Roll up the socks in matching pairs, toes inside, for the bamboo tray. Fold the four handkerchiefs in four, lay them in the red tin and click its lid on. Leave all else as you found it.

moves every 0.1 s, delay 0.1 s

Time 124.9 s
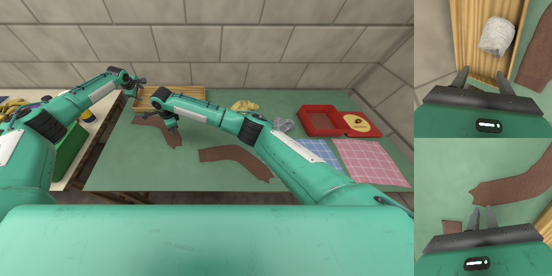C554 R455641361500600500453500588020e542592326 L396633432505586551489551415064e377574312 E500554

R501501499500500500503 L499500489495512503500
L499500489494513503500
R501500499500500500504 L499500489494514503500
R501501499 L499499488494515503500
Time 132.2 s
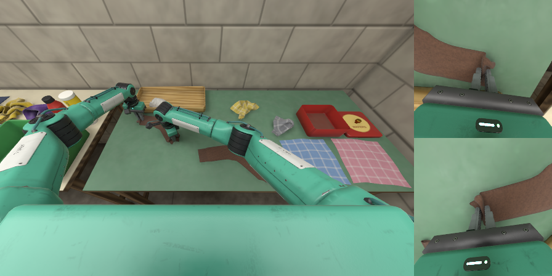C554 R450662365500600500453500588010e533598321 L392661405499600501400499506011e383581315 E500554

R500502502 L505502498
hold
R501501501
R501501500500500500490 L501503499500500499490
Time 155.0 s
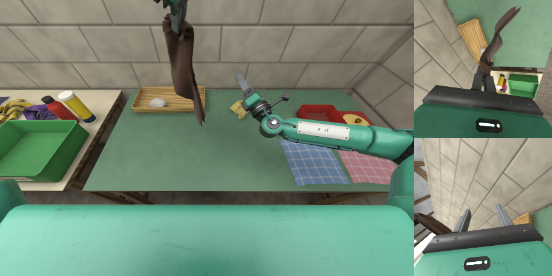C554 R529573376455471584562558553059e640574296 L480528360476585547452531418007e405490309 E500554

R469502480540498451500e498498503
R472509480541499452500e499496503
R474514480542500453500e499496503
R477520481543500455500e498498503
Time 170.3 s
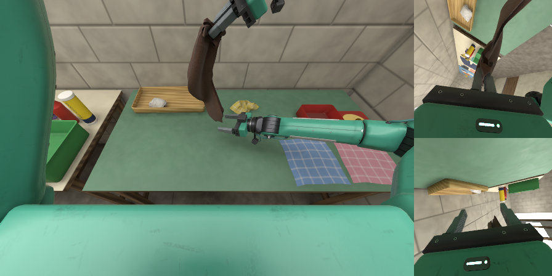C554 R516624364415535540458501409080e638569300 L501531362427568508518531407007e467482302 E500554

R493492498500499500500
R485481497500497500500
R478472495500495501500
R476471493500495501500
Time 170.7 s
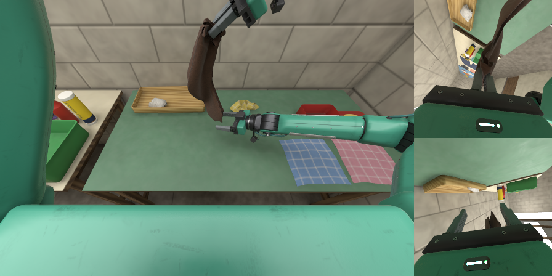C554 R512618363414535537460501408080e637566302 L501531362427568508518531407007e467482302 E500554

R482477493500496500500
R490487495
R497495498 L500499498
hold
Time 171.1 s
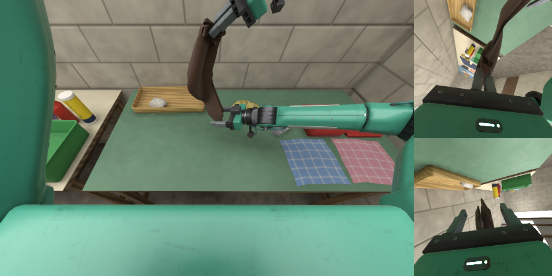C554 R507611361412535533465500407080e634558307 L501531362427568508518531407007e467482302 E500554

R499499499
hold
hold
hold
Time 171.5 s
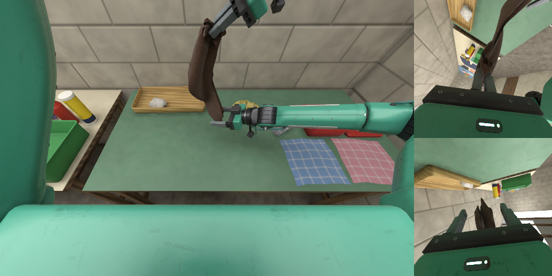C554 R507611361412535533465500406080e634558307 L501531362427568508518531407007e467482302 E500554

hold
hold
hold
R498500499
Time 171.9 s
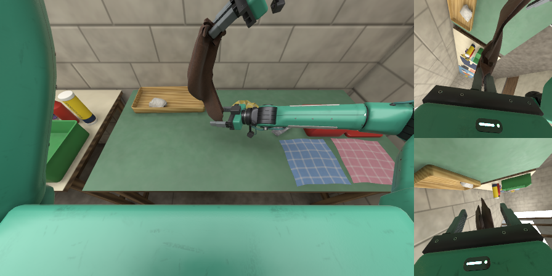C554 R507611361412535533465500406080e634558307 L501531362427568508518531407007e467482302 E500554

hold
hold
hold
R499499498
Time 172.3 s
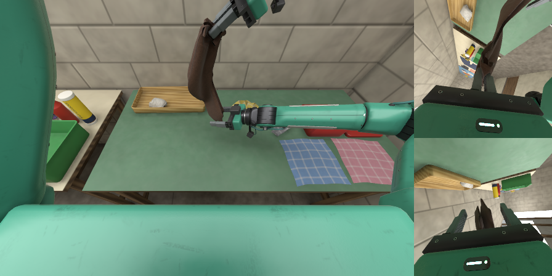C554 R506611361412535533465500406080e634558307 L501531362427568508518531407007e467482302 E500554

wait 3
R499499499
hold
R499499499501500500485
hold
hold
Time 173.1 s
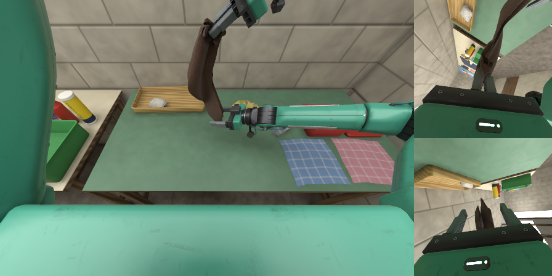C554 R506611361412535533465501406071e634558307 L501531362427568508518531407007e467482302 E500554

hold
R499499499500500500485
hold
hold
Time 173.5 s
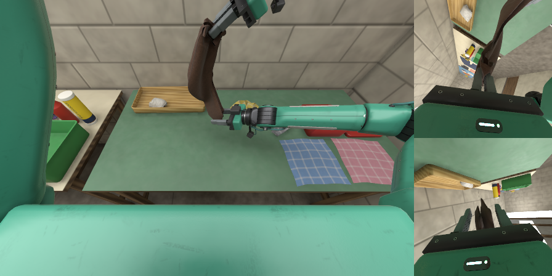C554 R506611361412534533465501406050e634559307 L501531362427568508518531407007e467482302 E500554

hold
R498499499500500500488
hold
hold
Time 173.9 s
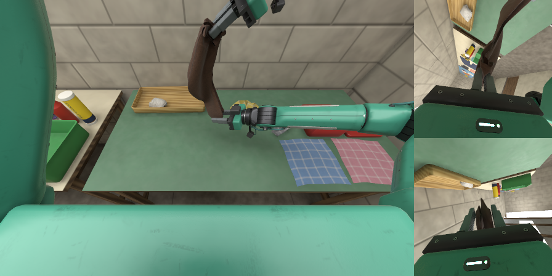C554 R506611361412534533465501406038e634559307 L501531362427568508518531407007e467482302 E500554

R499499498
R499499498500500500488
hold
hold
hold
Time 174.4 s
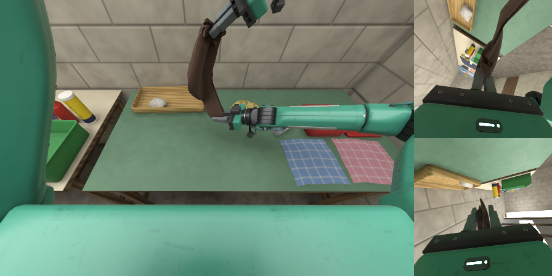C554 R506611361412534533465500406026e634559307 L501531362427568508518531407007e467482302 E500554

R499499499500500500488
hold
hold
hold
R499499499500500500486
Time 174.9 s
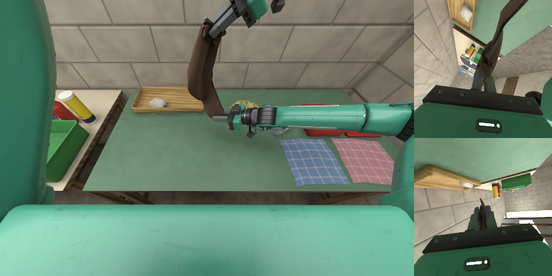C554 R506611361412534533465500406014e634559307 L501531362427568508518531407007e467482302 E500554

hold
hold
hold
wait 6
R499499499490504504500 L499501497500503499500
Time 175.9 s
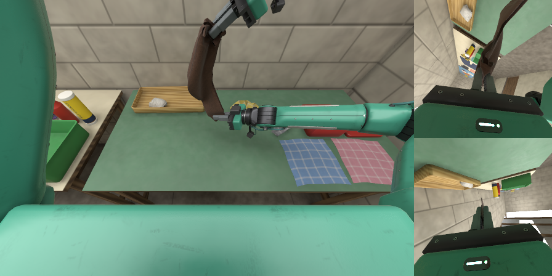C554 R506611361412534533465500406004e634558307 L501531362427568508518531407007e467482302 E500554

R499499499480508508500 L499503496500505498500
R499499498476509509500 L499503496500506497500
R498499498475509509500 L499503496500506497500
R498499499475510510500 L499503496499507497500
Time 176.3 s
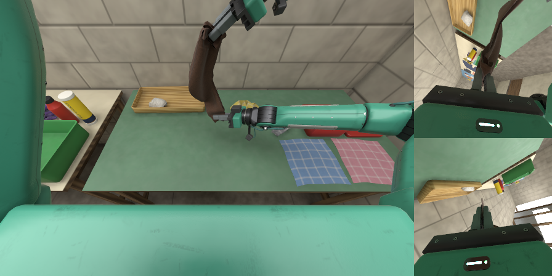C554 R506611361412534533458476413004e634558307 L501532361429570513513531406007e465480301 E500554

R499500499475510510500 L500504496499507497500
R499500498475510510500 L500504496500506497500
R499499499475510510500 L500504495500506498500
R499499499476509509500 L499503496500507497500
